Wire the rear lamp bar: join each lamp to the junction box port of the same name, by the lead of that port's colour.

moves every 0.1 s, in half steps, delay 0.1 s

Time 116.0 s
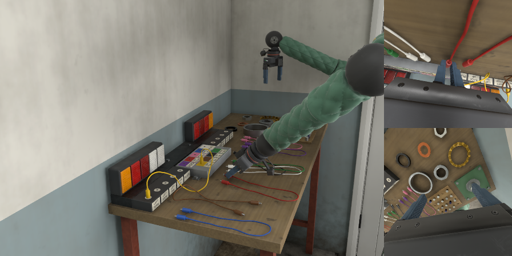C517 R602590739500600500573500568110e718582716 L529644571440570539447502415012e603532456

L500424498529462480500
L496428500535454476500e465420524
L485430511542444473500e472438526
L471432518550436469500e489480511
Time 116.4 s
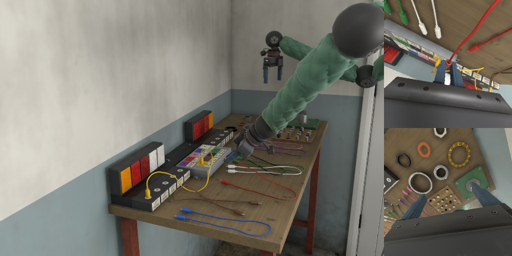C517 R602590739500600500573500568110e718582716 L527630572440571537474527407012e595511460

L469450518552434469500e534580470
L463458524550438471500e559648454
L463474524550438473500e560676468
L456474537556434470500e548680503
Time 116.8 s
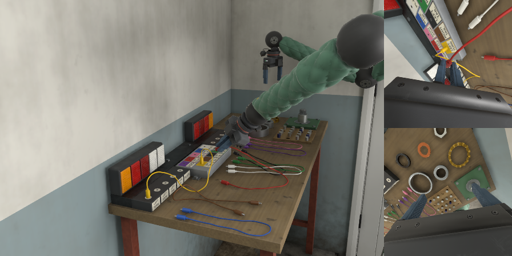C517 R602590739500600500573500568110e718582716 L519621578439571535525559423012e598517458

L455484543560430468500e544688527
L451488545562426468500e541692551
L447488548562422466500e539690576
L447486546562424468500e534676596
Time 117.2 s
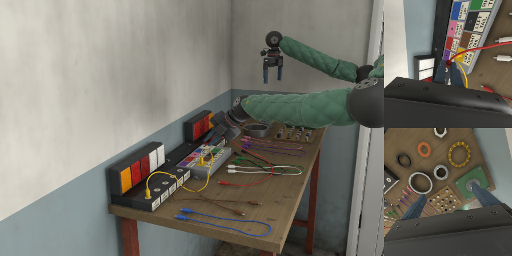C517 R602590739500600500573500568110e718582716 L508619587438571534568570477012e608552461

L447488546564422468500
L445490544562422470500
L443496546564422470500
L443512544562424470500
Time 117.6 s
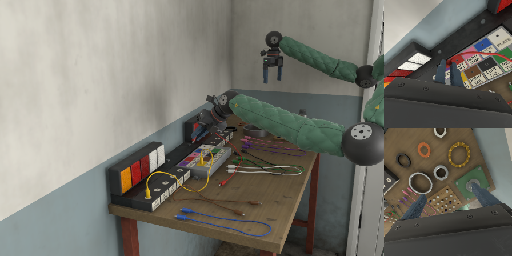C517 R602590739500600500573500568110e718582716 L496617597437571531575546547012e615585482

L450532539558428472500
L473556524549438477500
L500568502535456486500
L523558482520476493500
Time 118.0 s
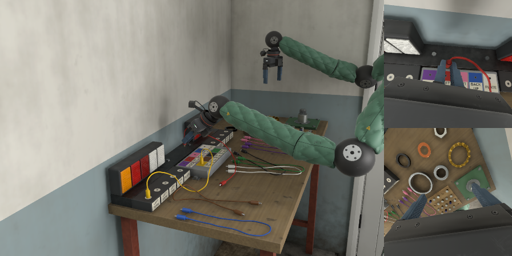C517 R602590739500600500573500568110e718582716 L488626605437572530548506588012e621606511

L533534476
L525510482
L515502491
hold
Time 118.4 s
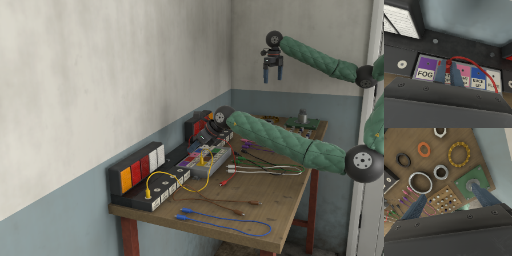C517 R602590738500600500573500568110e718582716 L492633602436571530542500591012e630613512

hold
L502496500500498500500
hold
hold
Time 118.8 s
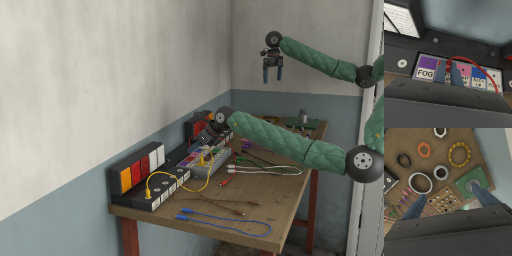C517 R602590739500600500573500568110e718582716 L493633602436571529541500591012e630613512

L502500502
L500506504502500502500
L500508504
L500506500
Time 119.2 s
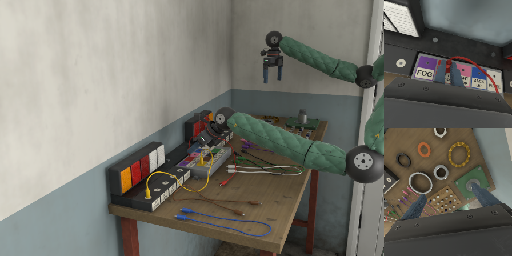C517 R602590739500600500573500568110e718582716 L492635602435570530541499591012e631613513

L502506498
L502510498
L504514500
L502516500
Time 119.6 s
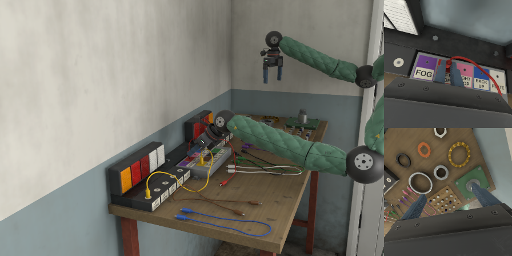C517 R602590739500600500573500568110e718582716 L492637602435570529541500591012e631614513

L500522502
L500526502
L500524502
hold
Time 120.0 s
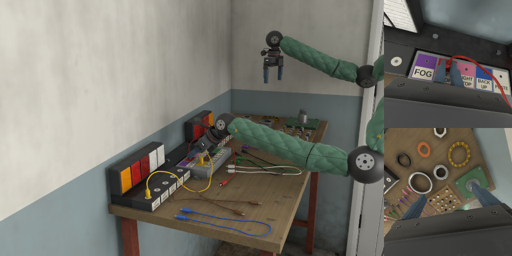C517 R602590739500600500573500568110e718582715 L492639602434569530541500591012e632614514

L500508502
L502502500
L502500500
hold
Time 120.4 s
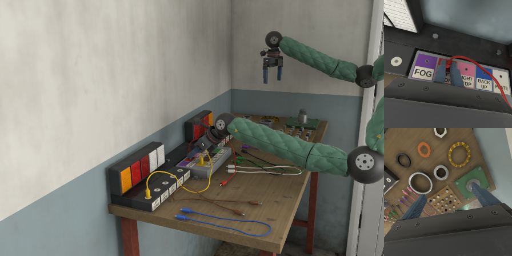C517 R602590739500600500573500568110e717582715 L492639602435570529541500591012e632614514

hold
hold
L502498502500500500516
hold
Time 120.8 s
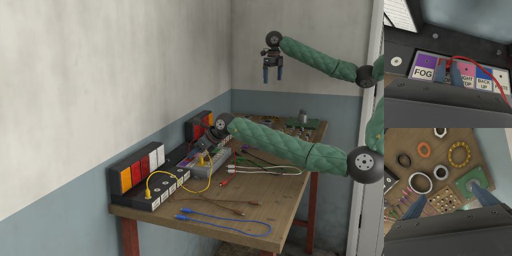C517 R602590739500600500573500568110e718582716 L492639602435570529541500591012e631614513

hold
L502496500
hold
hold
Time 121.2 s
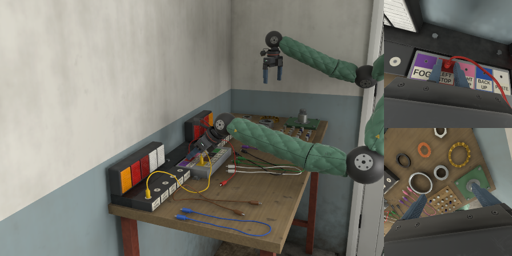C517 R602590739500600500573500568110e718582716 L492640602435570529541500591028e632614514

Le480486497
Le462466472
Le449452455
Le445444451
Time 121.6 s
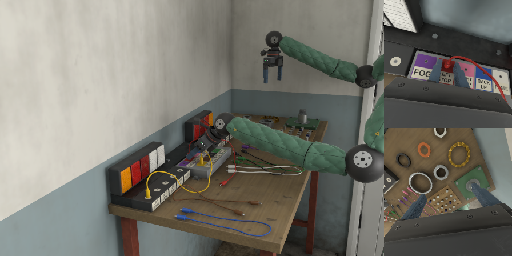C517 R602590739500600500573500568110e718582716 L492639602435570529541500591028e629611510

Le445442455
Le445440461
Le446440467
Le444436472
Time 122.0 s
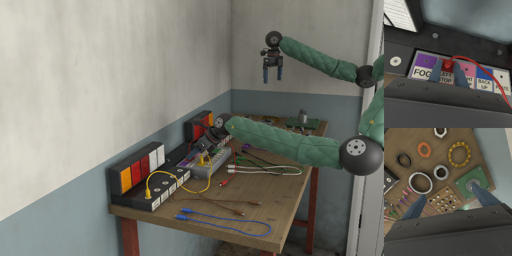C517 R602590739500600500573500568110e718582716 L492640602435570529541500591028e620600498

L504496500500502498500e444436478
Le447438481
Le449440487
Le451440493
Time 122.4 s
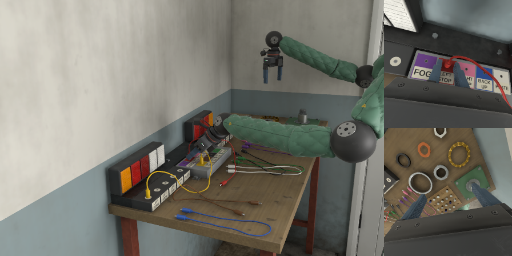C517 R602590739500600500573500568110e718582716 L492640602436571529541500591028e608583488

Le452442499
Le454444501
Le458448505
Le460450509
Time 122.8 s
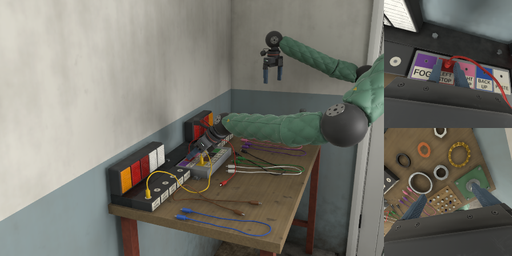C517 R602590739500600500573500568110e718582716 L492640602436571529541500591028e601573485

Le463454512
Le465458514
Le475474516
hold
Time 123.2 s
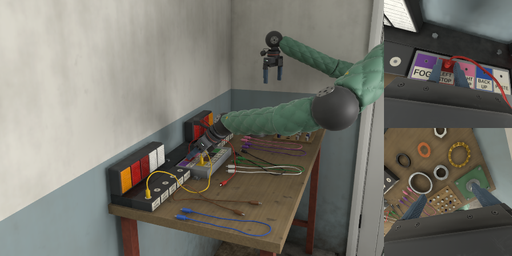C517 R602590739500600500573500568110e718582716 L492640602436571530541500591028e594561484

L504496500500500500500
hold
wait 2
L523472490
L543444481
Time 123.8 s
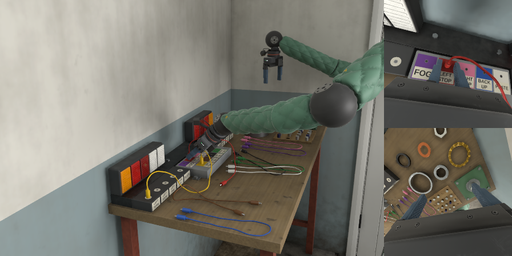C517 R602590739500600500573500568110e718582716 L492639602436571529541500591028e593558484

L548412475498502502500
L547396477492510505500
L544400469473534514500
L544420461453556521500
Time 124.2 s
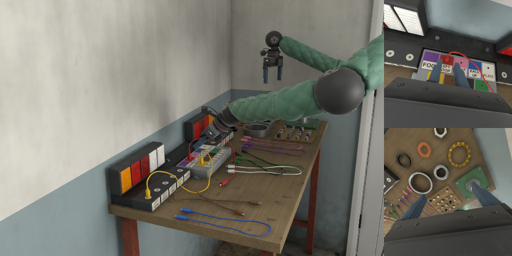C517 R602590739500600500573500568110e718582716 L501624598435570530544502590028e592545475

L545452447442570528500
L548478439438574530500
L548496437438574532500
L546502441440574532500
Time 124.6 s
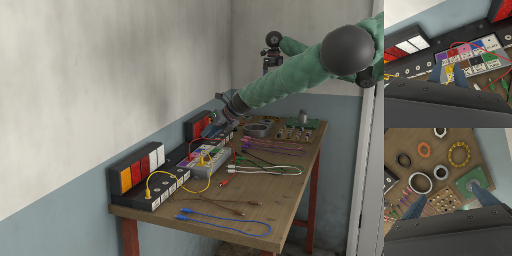C517 R602590739500600500573500568110e718582716 L510614588437570532573542554028e592519466

L544506443440576532500
L543506445440574532500
L543508445440574534500
L543508445440574534500
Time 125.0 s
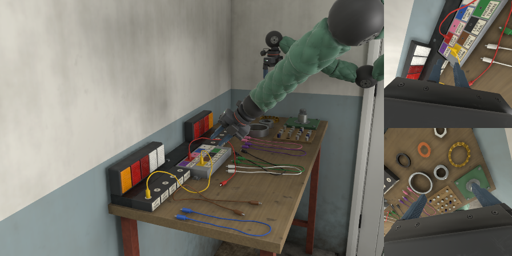C517 R602590739500600500573500568110e718582716 L518615576438571535571569487028e593502462

L541506445442574536500
L543510445442574536500
L542514443442574536500
L541520445442574538500
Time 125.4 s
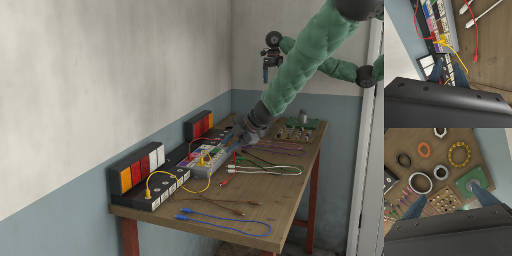C517 R602590739500600500573500568110e718582716 L527618565440571538530563429028e595489461

L537534450444572538500
L529550458448570535500
L513562477452564533500
L500568494456558531500
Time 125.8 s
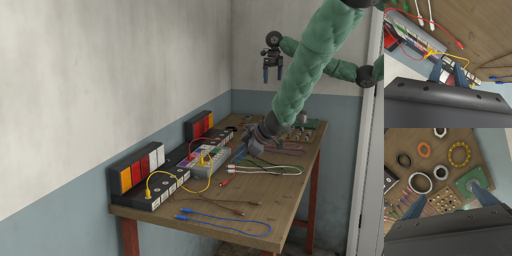C517 R602590739500600500573500568110e718582716 L534625555442571540472529408028e595485462

L492562505469542522500
L490546505483524513500
L496524504492510507500
L502510502
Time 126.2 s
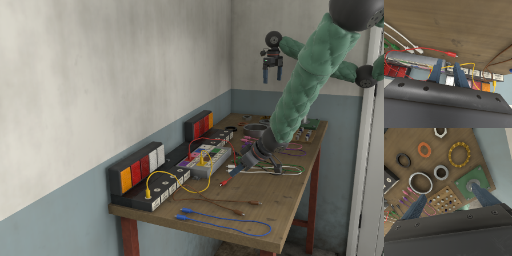C517 R602590739500600500573500568110e718582716 L532638555443571542442502419028e593498462

hold
hold
hold
hold
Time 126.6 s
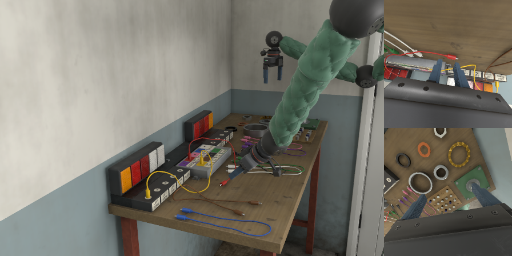C517 R602590739500600500573500568110e718582716 L532640556443571542441500419028e594500461

hold
hold
L498496504498480494500
L497498510497462488500
L497500512497452484500
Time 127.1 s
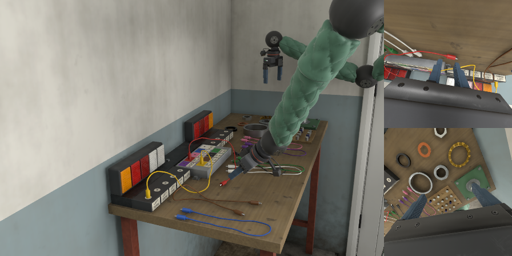C517 R602590739500600500573500568110e718582716 L531640556442572539445501417028e594501461

L497498512495440484500
L497498510493426484500
L499500512493416488500
L499498510494414494500
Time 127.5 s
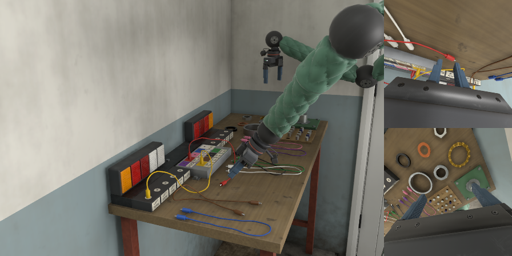C517 R602590739500600500573500568110e718582716 L530641559440579511485502401028e594514462

L501496510492414503500e505654548
L501494512491412509500e504654564
L499492516489416515500e505654578
L497492518489422521500
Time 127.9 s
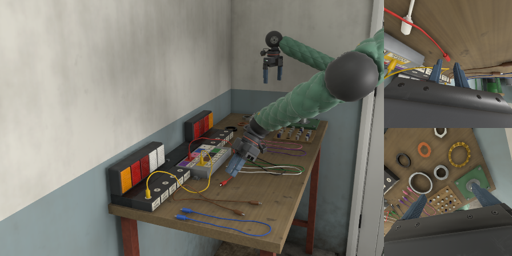C517 R602590739500600500573500568110e718582716 L529641560446579471545498411028e595541469

L499492514489442519500
L503492510493464512500
L502492504497484508500
hold
